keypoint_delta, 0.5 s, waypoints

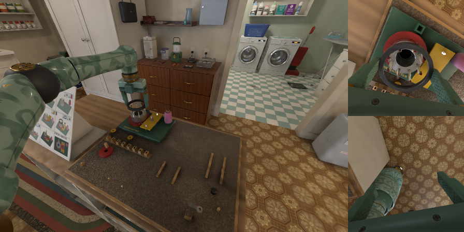R 447 236 23, 0 100 -1, 91 0 -41, 110. L -181 335 541, 1 100 0, 99 -1 -17, 91. Base. Camera 468, 0 60 80, 100 0 0

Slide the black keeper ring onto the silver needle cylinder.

R499500499501501501501501502 L500509499490500502509500499 B500500500
